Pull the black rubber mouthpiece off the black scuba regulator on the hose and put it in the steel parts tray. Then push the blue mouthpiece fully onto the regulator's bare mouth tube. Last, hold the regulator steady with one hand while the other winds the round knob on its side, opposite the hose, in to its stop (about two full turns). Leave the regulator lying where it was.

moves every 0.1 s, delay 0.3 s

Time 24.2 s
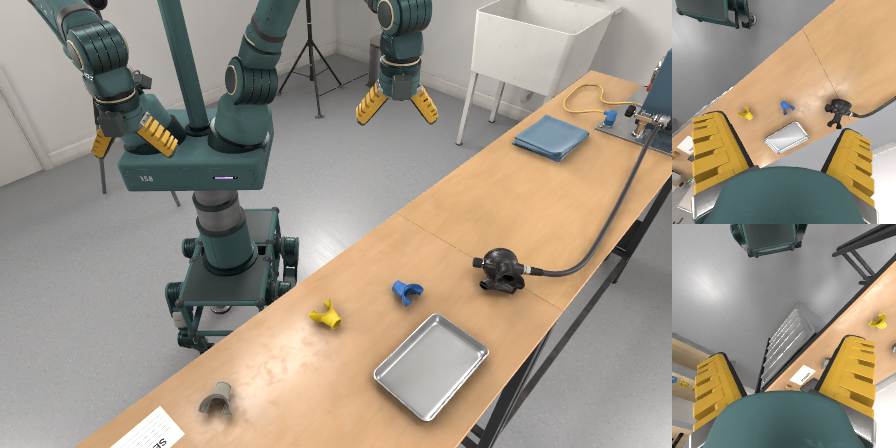C542 R410613429500600500600500499087e355543490 L529605441500600500600500499087e487544513

hold
L504504500499500500500
L511510499497501501500
L524521498494502502500
L537532497490502503500
L547541496487503503500
L551545496486503503500
L553547496485503503500
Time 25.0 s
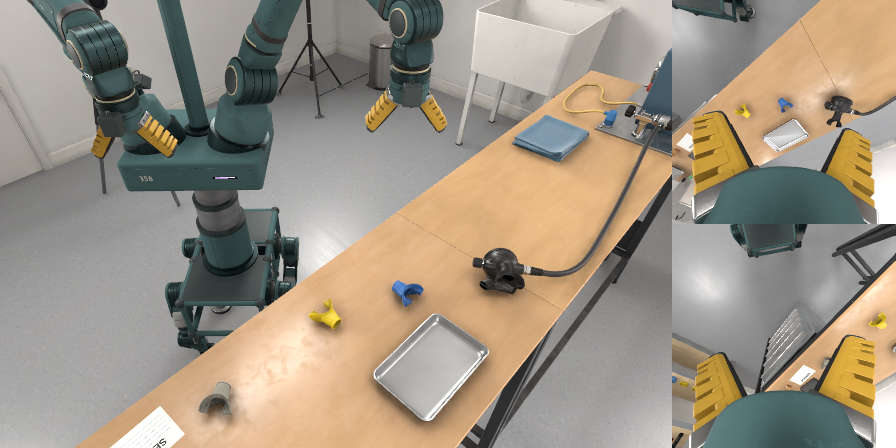C542 R410613428500600500600500499087e355543490 L538613440497600492600502497087e490546510

L552545496485503503500
L550543496485503502500
L549543496486503502500
L550544496486503502500
L550544495485503502500
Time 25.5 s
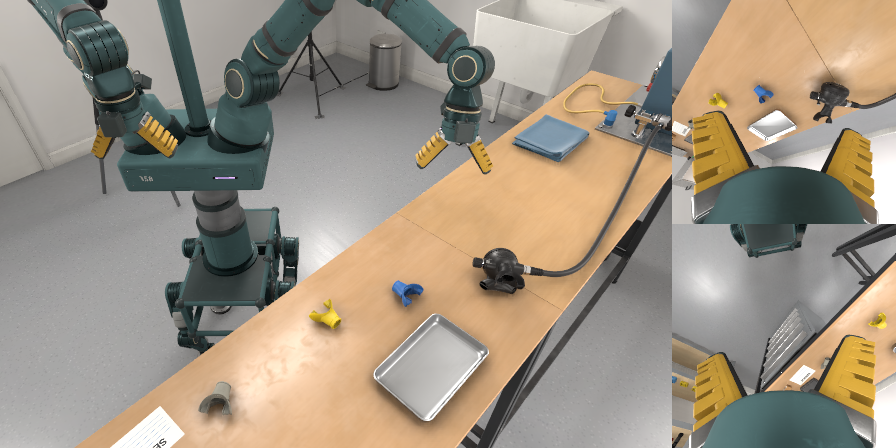C542 R410613428500600500600500499087e355543490 L563636438491594469599507490087e506560502

L548545495485503502500
L544545494486503501500
L533543492489502501500
L517538488
L504528487497500500500
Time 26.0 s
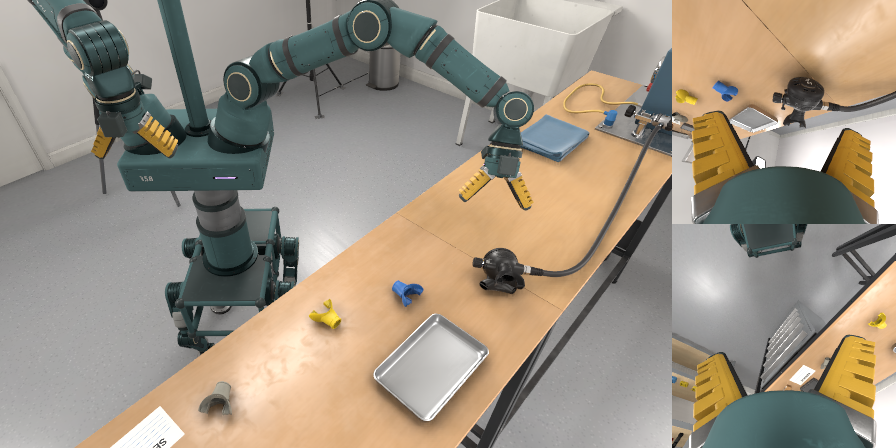C542 R410613429500600500600500499087e355543490 L588658435484584448598507482087e526589500

L499518490
L499510494
hold
L500501499
hold
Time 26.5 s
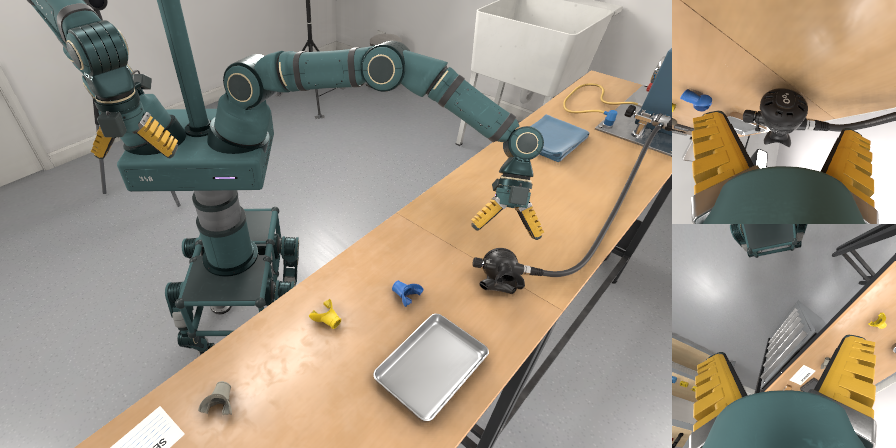C542 R410613429500600500600500499087e355543490 L592672431484581443598507481087e530604497

hold
L499504497
L498509493
L496516488
L495521484500499499500
L495522483
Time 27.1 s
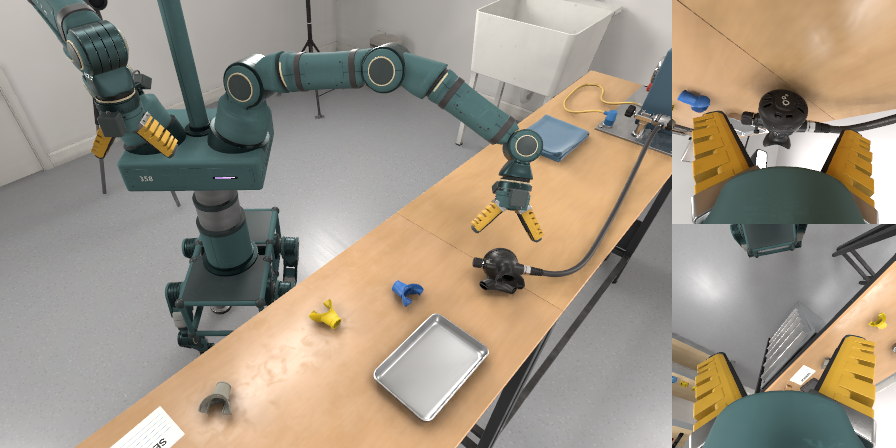C542 R410613429500600500600500499087e355543490 L592673429484581443598507481087e530605496

L495519486
L497514490
L498510493
L499506496
hold
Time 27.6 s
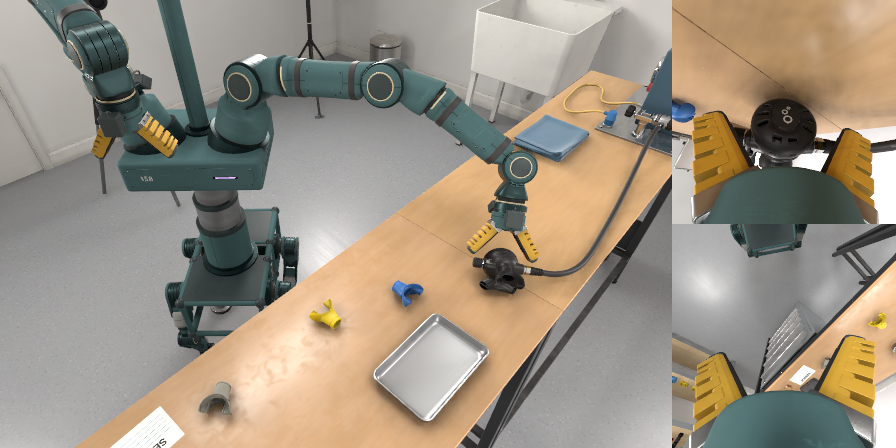C542 R410613428500600500600500499087e355543490 L589682423485581443598506482087e530613491

hold
L500500500500500500473
L500500500
hold
hold
hold
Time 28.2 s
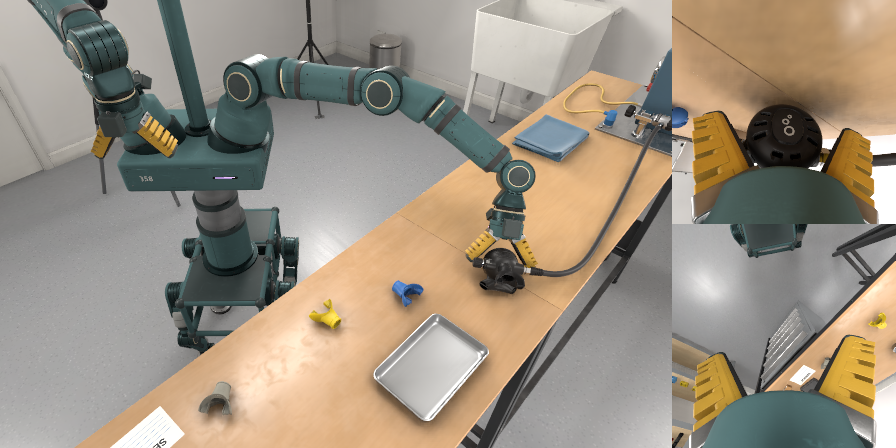C542 R410613428500600500600500499087e355543490 L589684421485581443598506482087e530615491

hold
hold
hold
L499499502
L497498505
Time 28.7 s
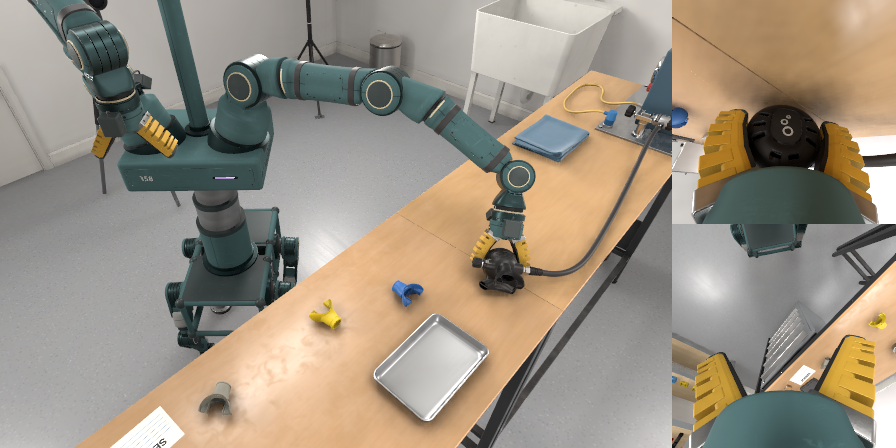C542 R410613428500600500600500499087e355543490 L589685421485581443598506482067e530615491

L491496511499497500500
L485495518499495500500
L481495524500492500500
L479497526500489500500
L478498526500485500500
L478499525500483500500
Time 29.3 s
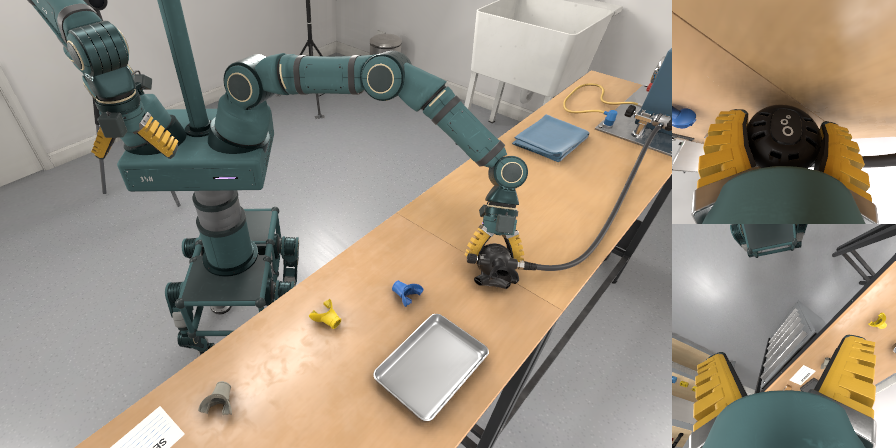C542 R410613428500600500600500499087e355543489 L583683428489581442599506488067e529601497

L478499523500481501500
L479499522500480501500
L481499520500480500500
L483500517500481500500
L484500515500481501500
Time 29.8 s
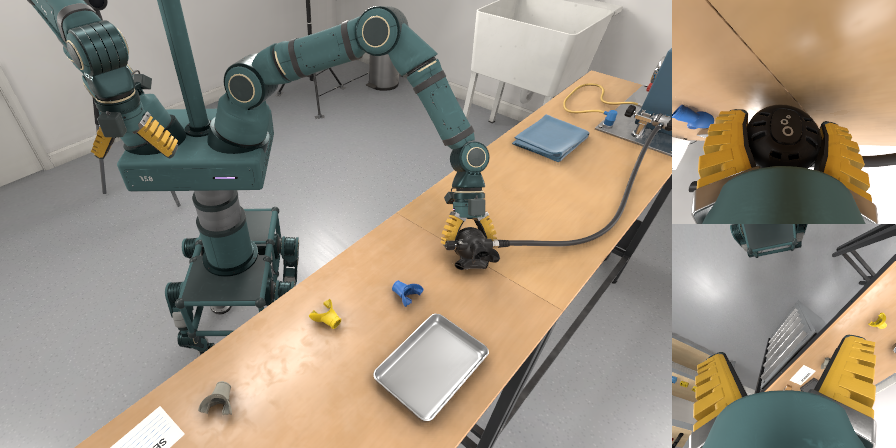C542 R410613428500600500600500499087e355543489 L572683440506580441598506519067e526583509

L484500515500480501500
L484500515501480500500
L484500516501479500500
L483499516500479500500
L482500516499480500500
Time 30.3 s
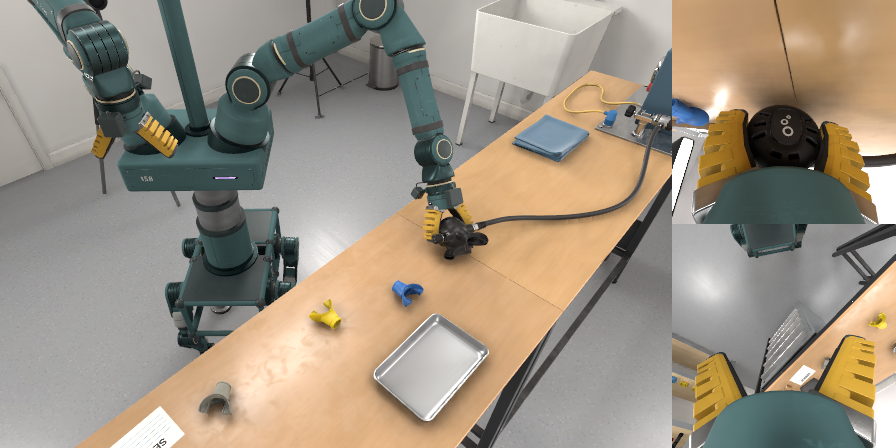C542 R410613428500600500600500499087e355543489 L564683447524581446588506548067e527580524

L480500519499480500500
L479500521500480500500
L481501520500483499500e502507513
L484503517500488499500
L490504512500493500500
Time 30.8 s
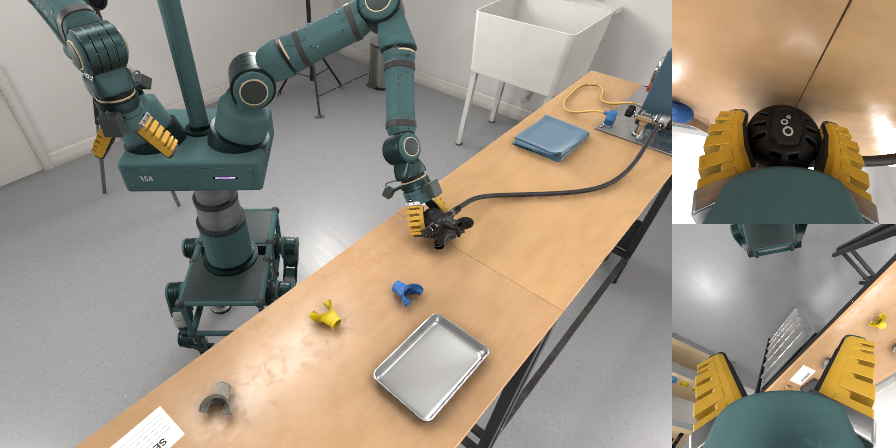C542 R410613428500600500600500499087e355543489 L555683456541581458565506576067e529584537

L494502506
hold
hold
L500499500500499500500
hold
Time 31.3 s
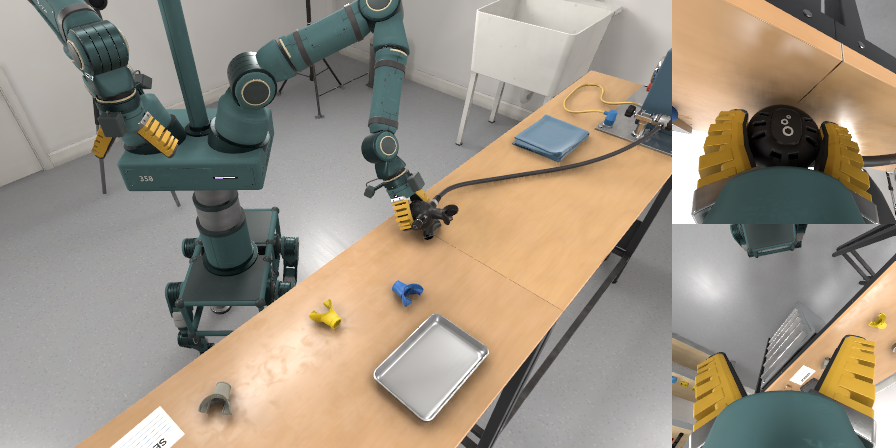C542 R410613428500600500600500499087e355542489 L549684463547581464553506584067e529586541

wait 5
L499500503500502500500
L500500506500506500500
L501499511501510500500
L502499513501512500500
L502500513500513500500
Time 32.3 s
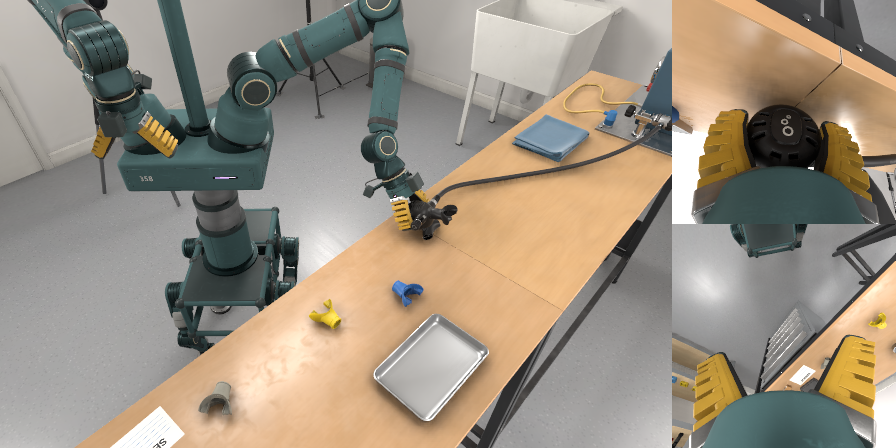C542 R410613428500600500600500499087e355542489 L549685463546581463555506583067e529586542

L502501513500513500500
L502500511501511500500
L501501508501508500500
L501501504
hold
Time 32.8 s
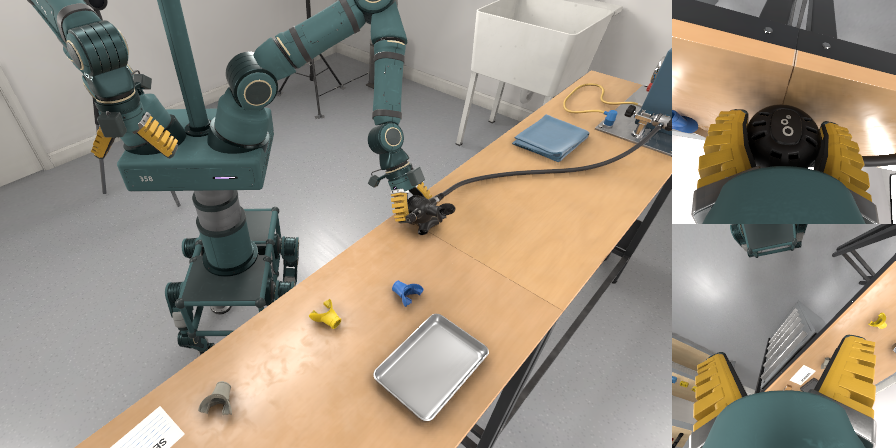C542 R410613429500600500600500499087e355542489 L549685469537581455572506569067e526581547

hold
hold
L500500500
L500500500500500500500
hold
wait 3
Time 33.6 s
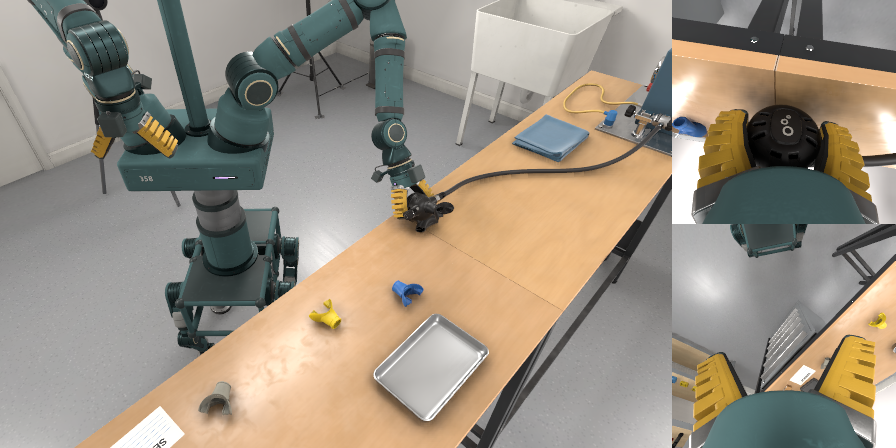C542 R410613428500600500600500499087e355542489 L550685471534581453576505564067e525581548

hold
hold
L500500500500500500517
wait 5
L500499501
L498496503
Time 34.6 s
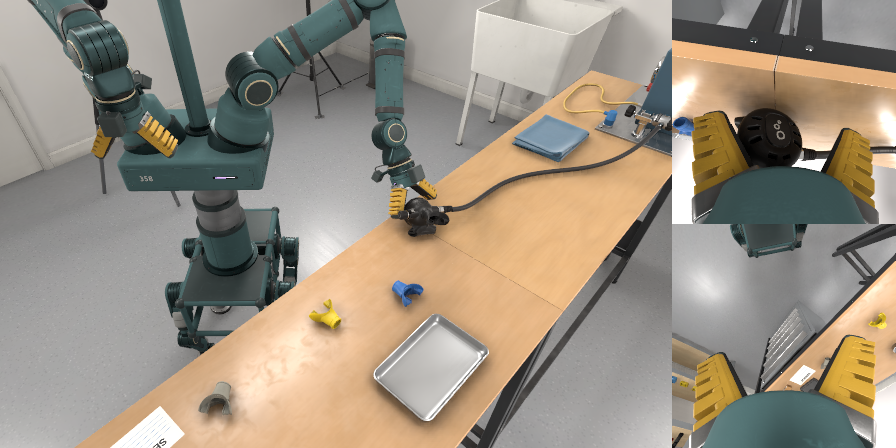C542 R410613428500600500600500499087e355542489 L550685471534581453576505564087e525580548

R502501501 L496491506
R509504503499499499500 L493483510
R519510507497497498500 L491476513
R535518512495495496500 L490472514502503499500
R547523517494493495500 L493473512505509496500
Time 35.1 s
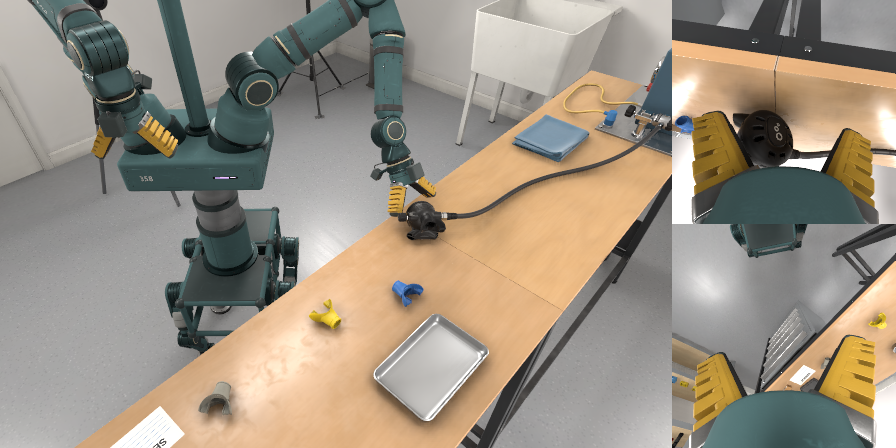C542 R411613429500600500600500499087e356543489 L548681473534581453576505565087e522576549

R556527520493492494500 L498476504510520492500
R556528520493492494500 L505481497515529488500
R551525517493493494500 L508485492516531488500
R547523516494493494500 L508487491516531488500
R544521515494494495500 L508487492515531489500
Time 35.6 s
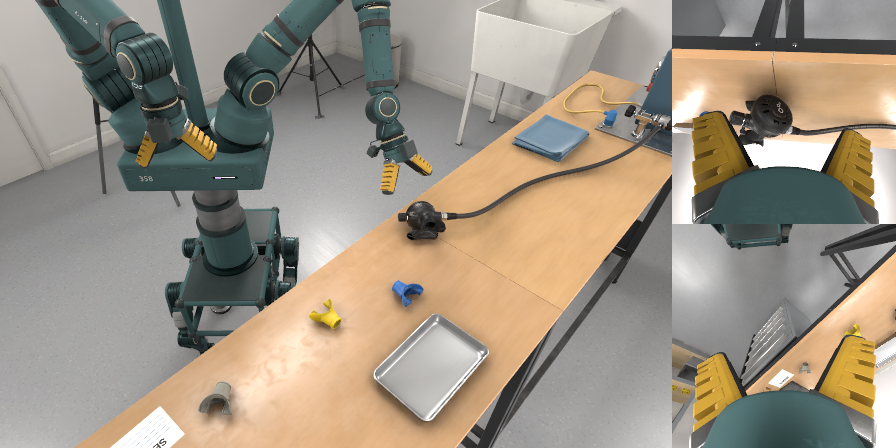C542 R434625437509599490599492511087e366544488 L546668477532584456589489544087e509558541

R543521516493494495500 L509487491515532489500
R544522515493494495500 L510487491515534489500
R549524517492493495500 L511489489516538489500
R553526518492493495500 L513491488517541488500e502502491
R539519514494495496500 L510495491513531492500e506505498
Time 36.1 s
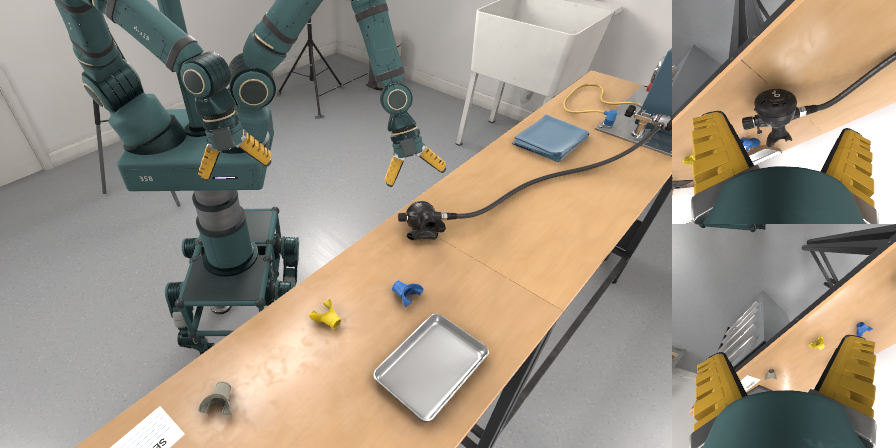C542 R455635444518597481597486522087e382547487 L550662473526589462594468490087e501550525

R517508506 Le505504503
R502500500499499499500 L499499499501503499500
Le504502507
hold
L502501501e505503509
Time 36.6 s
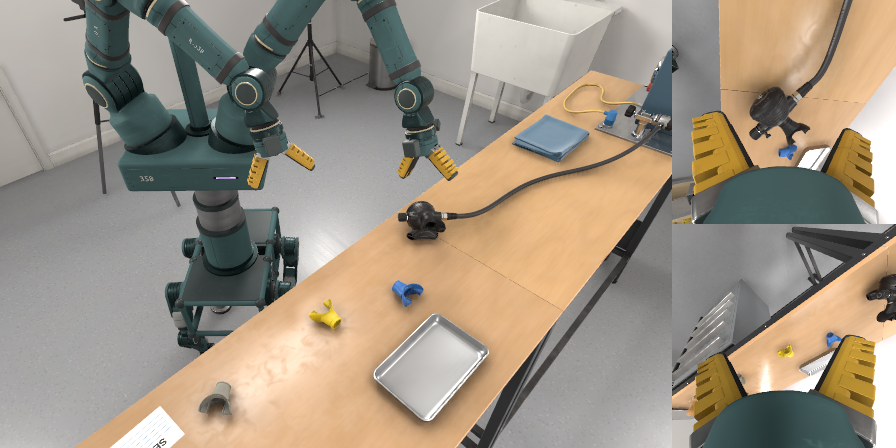C542 R472644451525593475594483531087e395551490 L554659469521593469573464442087e502552523

Re496502494 Le504503507
R499500500e492504486
Re489507480
Re488508479
Re488510478
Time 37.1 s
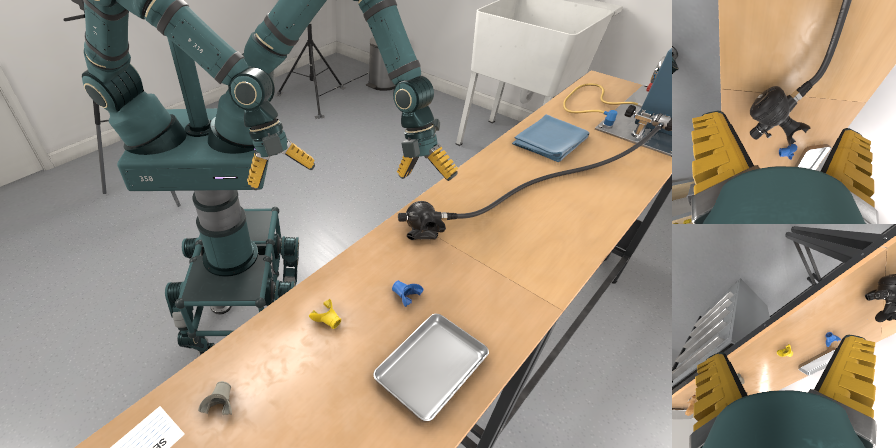C542 R472644451525593475593483532087e393552487 L554659469522592469573463442087e504553527

Re488511477
Re488513476
Re488514476
Re488516476
Re489518476 L500500500500500500489
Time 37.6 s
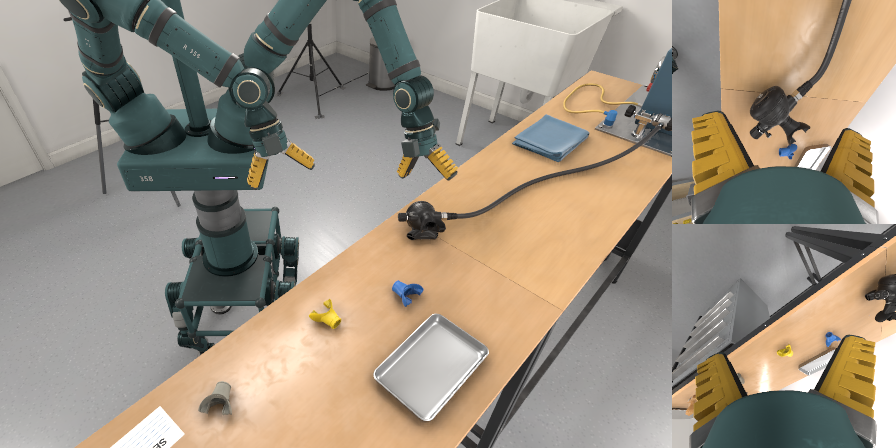C542 R472644451525593475593483532087e387557476 L554659469522592468573463442087e504553527

R513507504498499499500e504519483 L503500496503510498500
R533516511495496497500e527518495 L509501490509527494500
R550525518492493497500e546519506 L515503486514540492500
R557528520491493496500e552520513 L518503484515546492500
R557529521490493496500e553523517 L517502483514547492500
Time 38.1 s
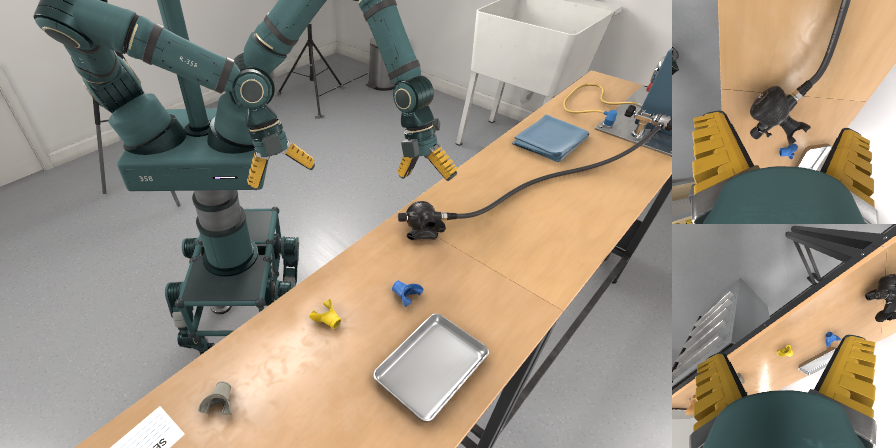C542 R477647452528592473592482534087e388566467 L555659467520593470560464429077e506554527

R556528521490493495500 L516501483513548493500
R558528521490492496500 L516501484512548494500
R559527521490493496500 L516502485511544496500
R560526523489493496500 L513502487509537497500
R558521524489493496500 L508501491506526498500e514519498
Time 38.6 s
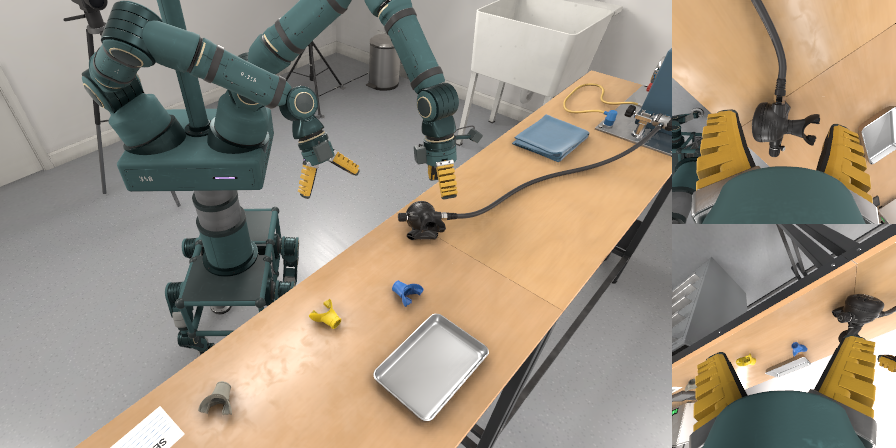C542 R506661463537585462586483548087e414579475 L564660459511597481482483403077e518567527

R555518524489493496500 L504500495503516499500e509513501
R553517522490494496500 L502500499e504506501
R542515516492495497500e526542526 Le501502500
R527510508495497498500e515533513
R514506502e506521504
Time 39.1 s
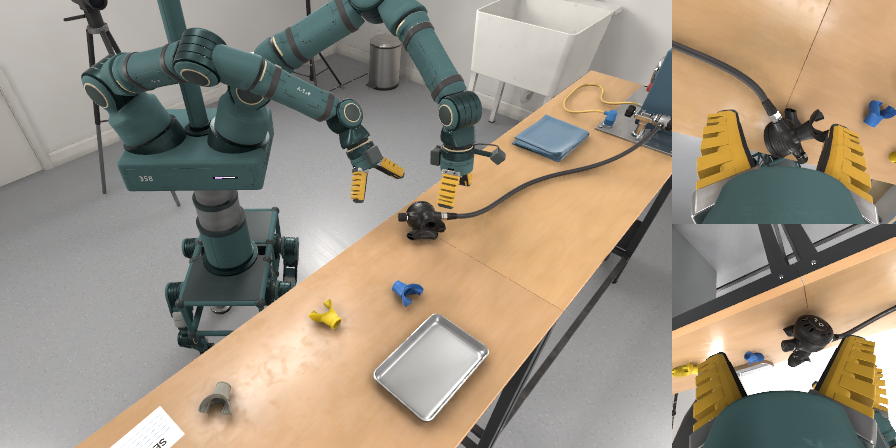C542 R533671473546576454580488559087e437599492 L568661455507599487443493418077e524575526

Re502508500
hold
hold
hold
R501500500
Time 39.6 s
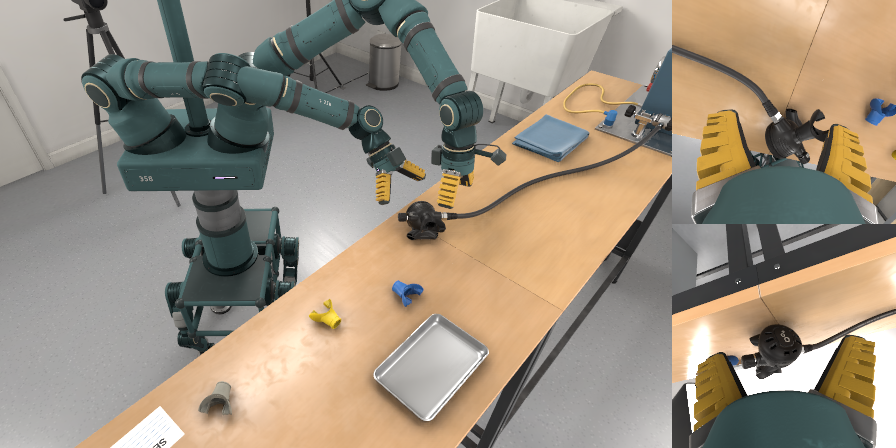C542 R543676476549572451577490562087e440609495 L568661455507599486443493418077e524575526

L501500500500499500463
R500500501 L504502501501496503500
L510505503501492506500
L519509507502484512500
L525512510504476517500
L525515509506473519500
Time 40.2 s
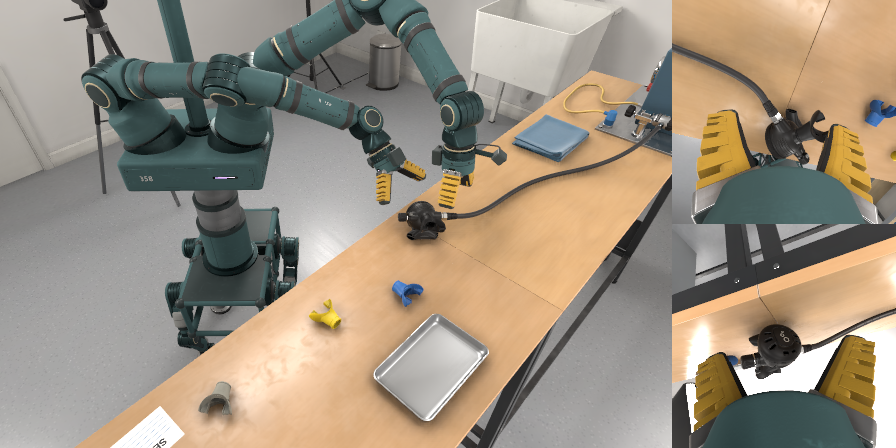C542 R543675477549572451577490563087e441609495 L569661455505599487446492416070e525577525

L521518508507474518500
L511523505509474517500
L502527502509476516500
L496527500508482512500
L494523500505489507500
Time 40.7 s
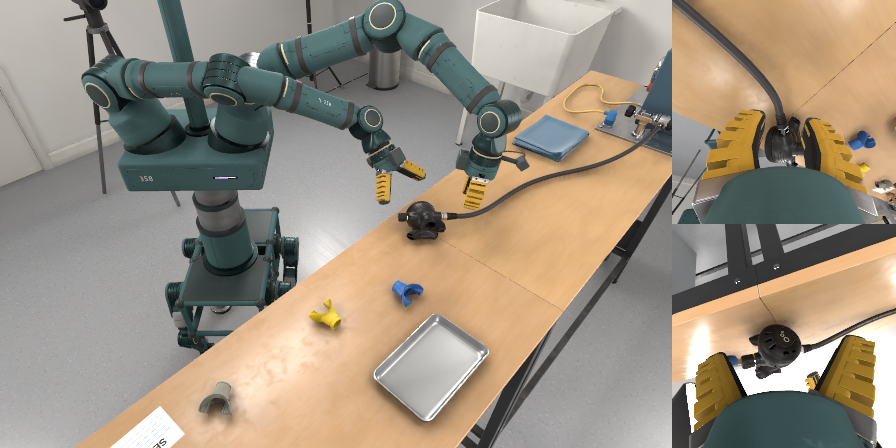C542 R543675477549572451577490563087e440608495 L580668459480598493488490401041e533596518

L493519499503494504500
L494515499
L496512499500500500500
L498507500499501499460
R500500500 L499503501
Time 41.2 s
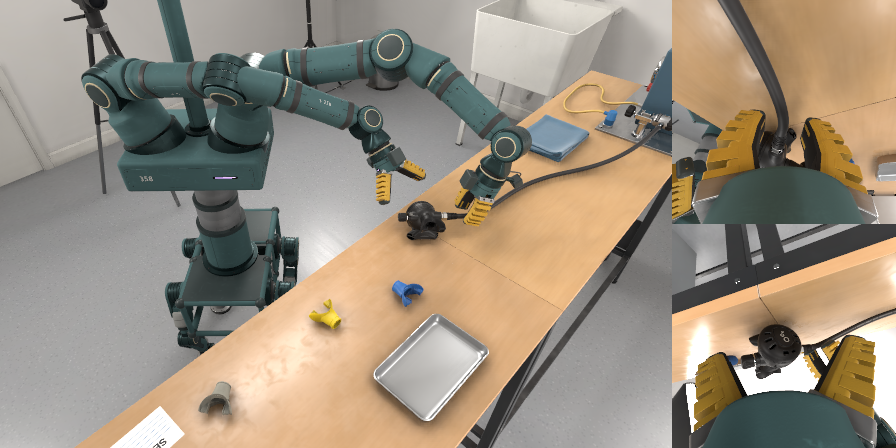C542 R543675477549572451577490563087e440609495 L578680459466594496513501401041e535606514

L500500500500500500500
L500500500
hold
hold
hold
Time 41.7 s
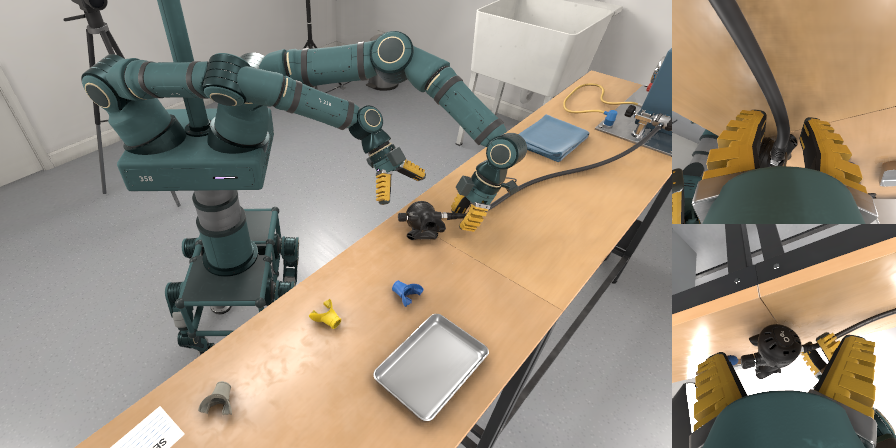C542 R543675477549572451577490563087e441609495 L577683459466594496512500401021e536606514

hold
R500500499499499500500 L501500503500497500500
R500500498499497501500 L500499507500493500500
R500500496499495501500 L499499514500488499500
R500500496500493501500 L498500518500484500500e500488524
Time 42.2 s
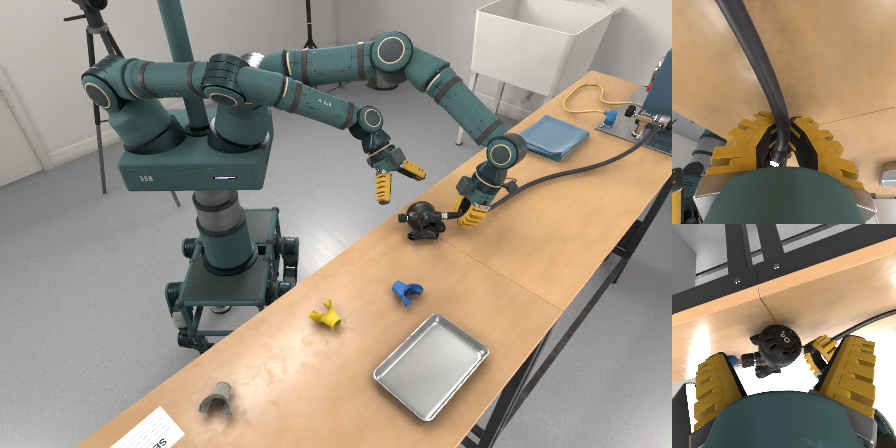C542 R543675477549572451577490563087e440609495 L577683459466594496512500401007e536606515

R500501495500492502500 L498500520500482500500
R501501495499492502500 L497500520500481500500
R501501495499492502500 L496500520500480500500
R500500495499491501500 L494500521500480500500
R500500495500491501500 L493500520499480500500
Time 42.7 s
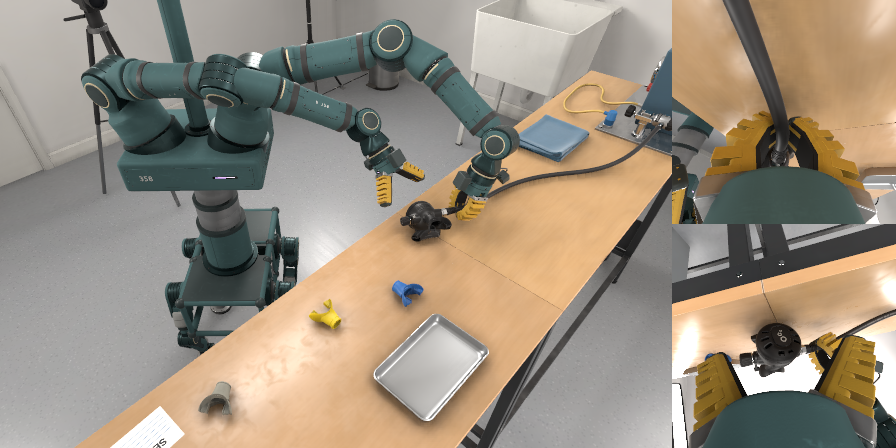C542 R543676474553573456570493571087e439608492 L576683468469594487539500408007e535599525

R500501494499491502500 L492500519499480500500
R501501495499492502500 L491500517500481500500
R500501495499492502500 L491500517500481500500
R500500496500494501500 L490499516500481501500
R500500498500496501500 L490499515500482501500
